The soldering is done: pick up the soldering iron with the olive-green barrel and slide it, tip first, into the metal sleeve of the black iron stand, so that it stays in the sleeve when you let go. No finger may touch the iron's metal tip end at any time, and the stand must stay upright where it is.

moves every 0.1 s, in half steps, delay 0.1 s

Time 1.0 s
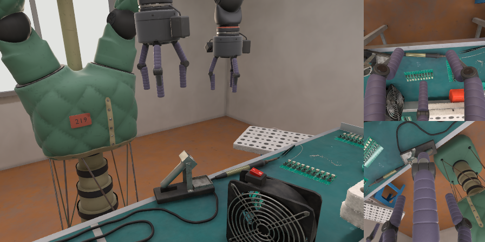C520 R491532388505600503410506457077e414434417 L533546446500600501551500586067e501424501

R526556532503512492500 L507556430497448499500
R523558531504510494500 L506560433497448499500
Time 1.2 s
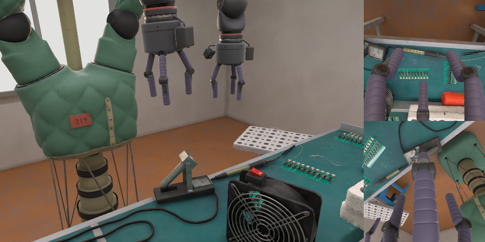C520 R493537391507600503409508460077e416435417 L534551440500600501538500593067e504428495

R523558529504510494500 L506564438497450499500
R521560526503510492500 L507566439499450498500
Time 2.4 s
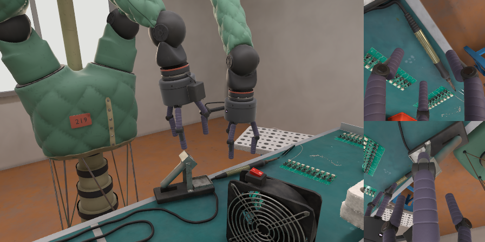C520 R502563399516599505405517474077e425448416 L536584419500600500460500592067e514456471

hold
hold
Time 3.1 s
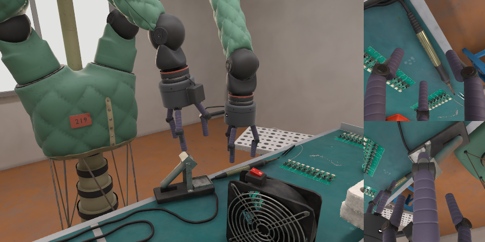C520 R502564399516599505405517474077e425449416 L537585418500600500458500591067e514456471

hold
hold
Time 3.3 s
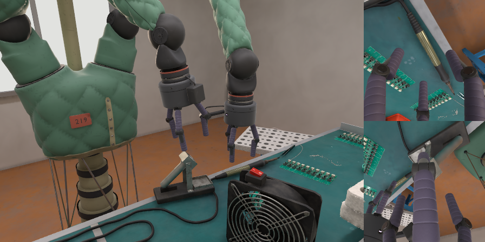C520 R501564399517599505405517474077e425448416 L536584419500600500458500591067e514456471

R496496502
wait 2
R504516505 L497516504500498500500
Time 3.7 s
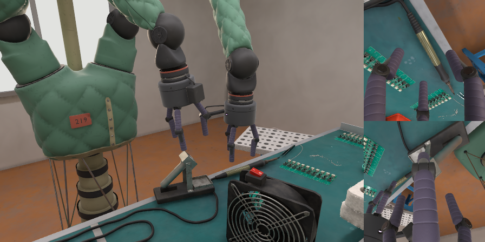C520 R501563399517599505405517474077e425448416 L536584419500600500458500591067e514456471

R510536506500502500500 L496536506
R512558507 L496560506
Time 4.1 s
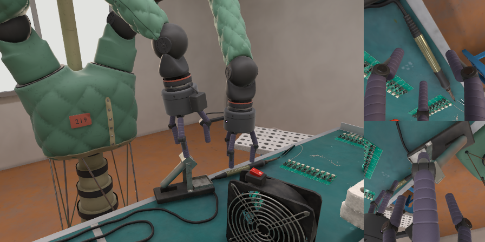C520 R503571400516599505405517474077e429454415 L536592419500600500458500591067e515462469

R499546503 L498544501
L496524502
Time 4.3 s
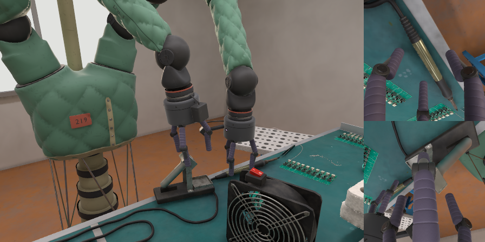C520 R504576400516599505405517475076e430457415 L536597419500600500457500590060e516466468

hold
R498500501
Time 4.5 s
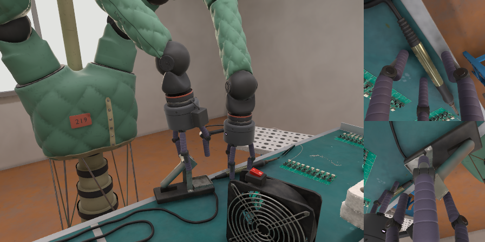C520 R504577400516599505405517475066e431458414 L536598419500600500457500590054e516467468

R498498501499500498460 L498498501500500500460
R498498501499500498460 L498498501500500500460
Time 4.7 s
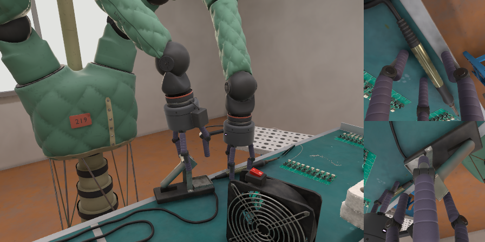C520 R504578400516599504405517475059e431458414 L536599419500600500457500590047e516467468

R498498501500500500460 L498496501500500500460
R496498502500500500460 L498496501500500500470
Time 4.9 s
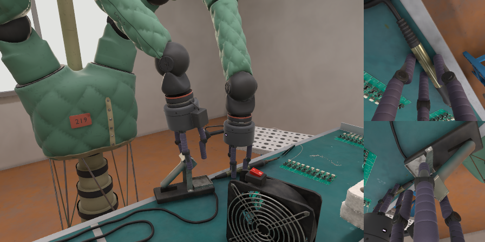C520 R504578400517599504405517475046e431458414 L536599419500600500457500590024e516467468

R496498502500500500460
R498496501500500500460
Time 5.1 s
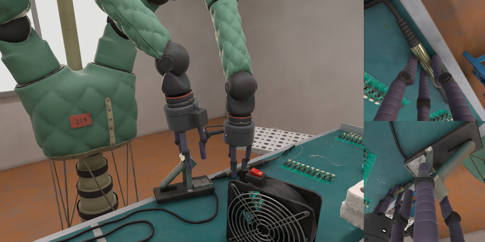C520 R504578400516599504405517475046e431458414 L536599419500600500457500590024e516467468

hold
hold
R498496501
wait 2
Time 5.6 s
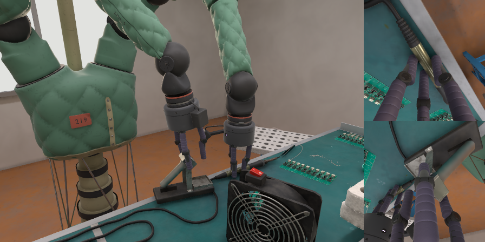C520 R503578400516599504405517475046e431458414 L536599419500600500457500590024e516467468

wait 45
R500492500500500500500
R501486502499500503500 L498492501
R501482502500500504500 L501482502
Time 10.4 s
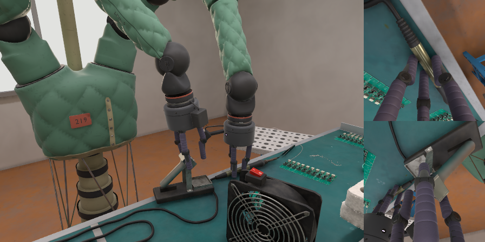C520 R504577400516599504405516475046e431458415 L536599419500600500457500590024e516467468

R501482502500500504500 L508470503
L525466506
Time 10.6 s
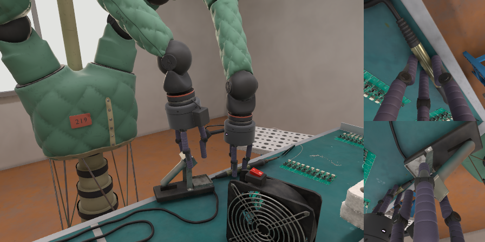C520 R504576400514599505404515475046e431458415 L537597419500600500457500590024e516466469

R497490499 L544470508
L549480510
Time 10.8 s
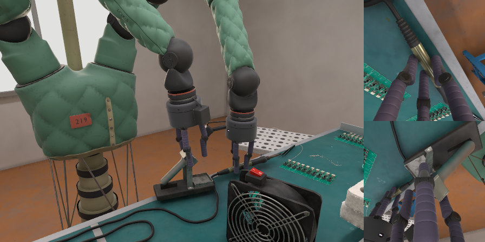C520 R504576400514599505404515475046e431458415 L540594420500600500457500590024e517465470

L542490509
L523496507
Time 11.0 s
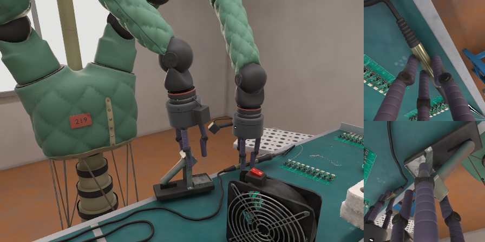C520 R504576400514599505404515475046e431458415 L544594421499600500457500590024e518465471

L510496502
hold
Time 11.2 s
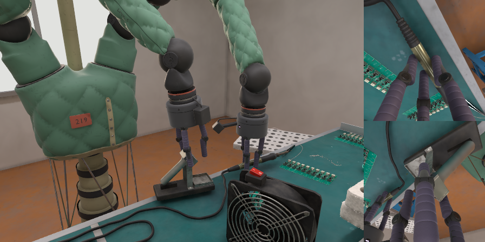C520 R504576400514599505404515475046e431458415 L546594421499600500457500590024e519466471

hold
hold
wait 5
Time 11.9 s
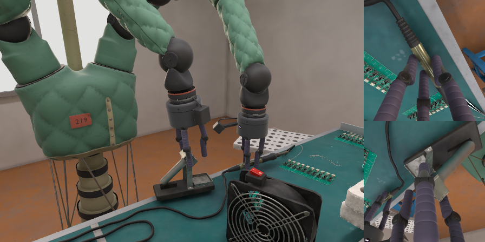C520 R504576400514599505404515475046e431458415 L546594421500600500457500590024e519466471

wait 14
R497500499501500502500
R499508498503500501500 L496494502
R499510498
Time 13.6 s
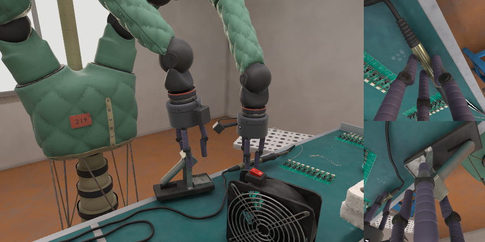C520 R504577400513599505404514475046e432459415 L546594421500600500457500590024e519466471

R497508499
R497502499
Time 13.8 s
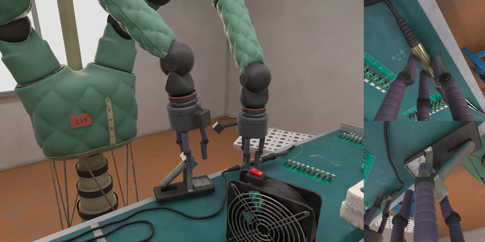C520 R504578400514599506404515475046e432460414 L546594421500600500457500590024e518465471

R496498502500500500528
R496498502
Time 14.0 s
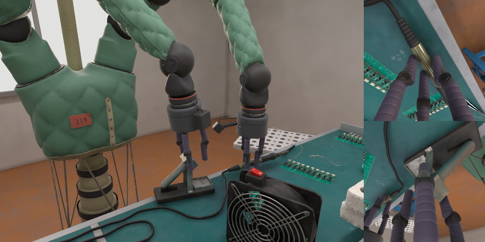C520 R504578400514599506404515475046e432460414 L545594421500600500457500590024e518465471

hold
hold
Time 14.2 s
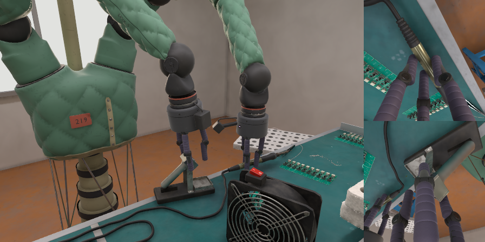C520 R504578400514599506404515475049e432460414 L546594421500600500457500590024e518465471

hold
hold
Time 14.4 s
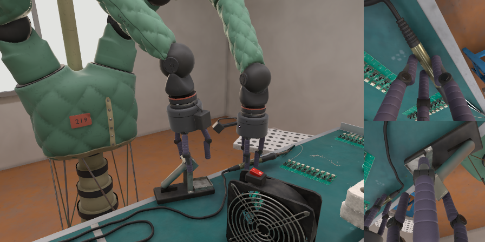C520 R504578400514599506404515475074e432460414 L545594421500600500457500590024e518465471

R496492502
R493468499
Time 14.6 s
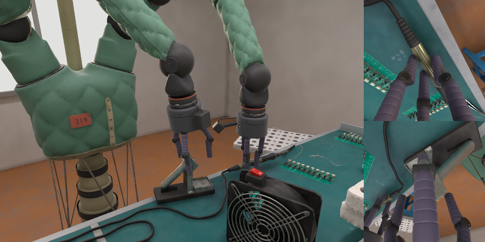C520 R504578400513599506404515475074e432460414 L545594421500600500457500590024e518465471

R486438498 L498490501
R469406495 L498468501
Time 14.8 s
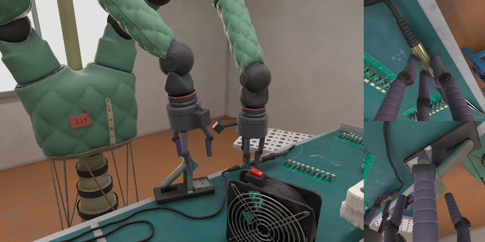C520 R504575400514599506404515475074e431457415 L546594421499600500457500590024e518465471

R451386494 L497440499
R428382492 L499404498500492500500
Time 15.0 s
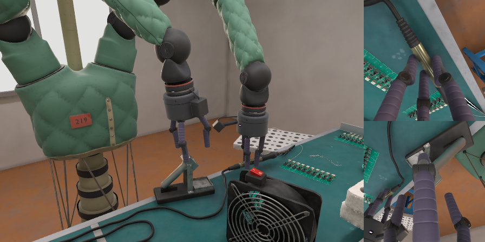C520 R501566399514599506404515475074e426450415 L546590421500600500457500590024e518463472

R411386489501500502500 L501380497500482500500
R394402486 L501380497500470500500
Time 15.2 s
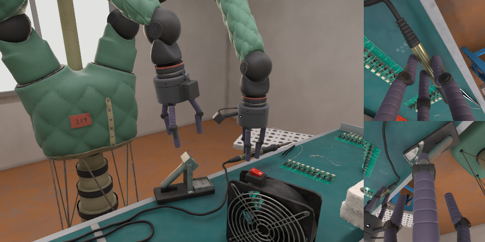C520 R494557398514599505404515475074e419442416 L546582421500600500454500589024e516457474

R381416483 L504394498503460501500
R371436484 L504416498504454503500
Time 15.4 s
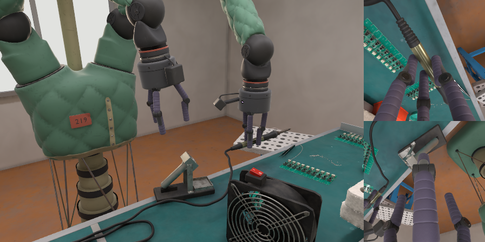C520 R485550397514599506404515475074e411435416 L546573420500600500445500584024e514451476

R368452483 L505432496507452506500
R382468485 L504446498508450507500
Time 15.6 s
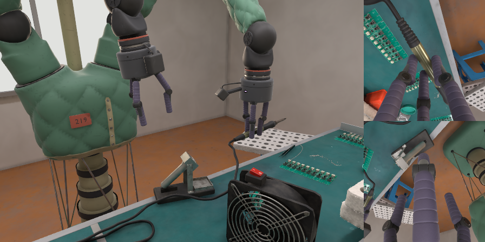C520 R475545396514599506404515475074e402430416 L547567420499600501434498575024e513448477

R405482487 L504454498509452509500
R439490493 L504458498508452512500
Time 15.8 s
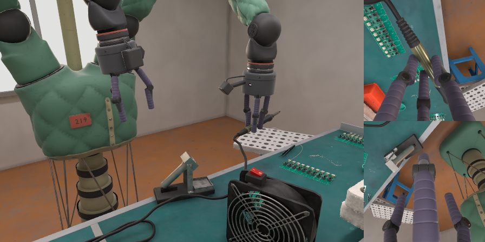C520 R466543395514599506404515475074e395427417 L547563420496600504425494565024e513448477

R468496497 L504460498507454514500
L504462498506454517500
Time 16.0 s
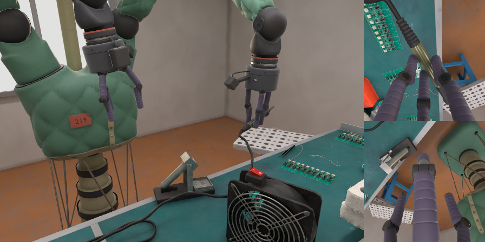C520 R463543394514599506404515475074e393426417 L547560420492600505417490555024e513448476

L502464499505454520500
L502466499504454522500
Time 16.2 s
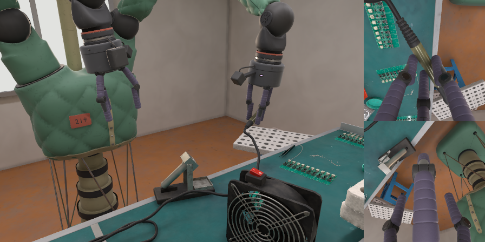C520 R463543394513599506404514475074e393426417 L548557419486599505411485543024e514449476

L502468499500456524500
L502470499499456525500
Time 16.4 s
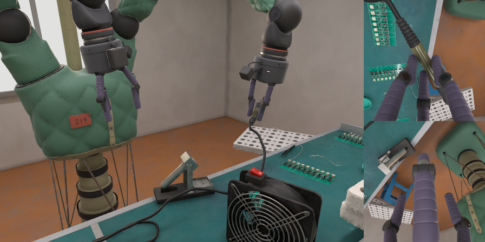C520 R463543394513599506404514475074e393426417 L548555419479598504408478531024e515450477

L501470497496458524500
L502472499491458524500
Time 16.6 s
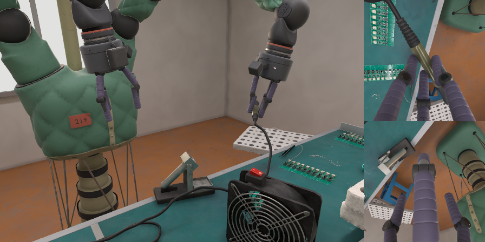C520 R463543394513599506404514475074e393426417 L549553419471596500406472520024e517451478

L501472497490458525500
L502474499487458524500
